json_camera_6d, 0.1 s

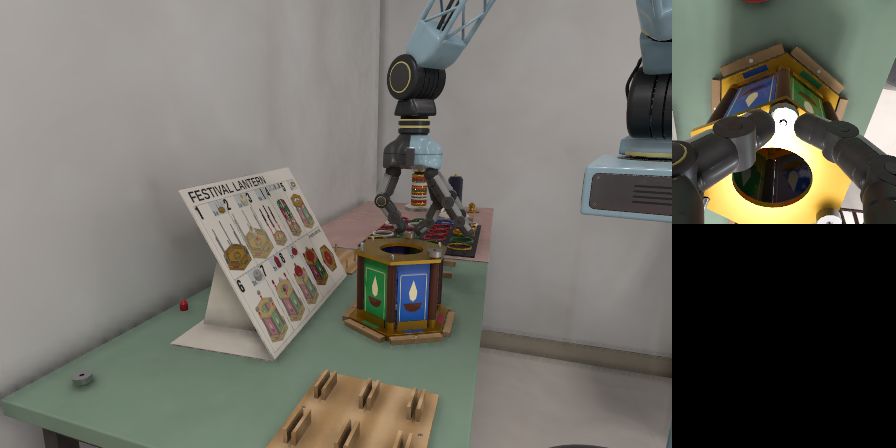R 148 0 869, -1 98 21, 97 6 -24, 13, tips 0 -19 174, 30 108 169, 0 18 177, -30 110 169. Camera 357, 0 -98 -21
{"arm": {"position": [0.148, 0.000, 0.869], "rotation": [0.247, -0.205, 0.947, 0.969, 0.057, -0.240], "gripper": 0.013, "thumb": [0.000, -0.019, 0.174], "index": [0.030, 0.108, 0.169], "middle": [0.000, 0.018, 0.177], "ring": [-0.030, 0.110, 0.169]}}

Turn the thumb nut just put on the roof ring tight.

{"arm": {"position": [0.147, 0.002, 0.870], "rotation": [0.389, -0.196, 0.900, 0.921, 0.087, -0.379], "gripper": 0.000, "thumb": [0.000, -0.017, 0.174], "index": [0.030, 0.108, 0.169], "middle": [0.000, 0.013, 0.176], "ring": [-0.030, 0.115, 0.165]}}
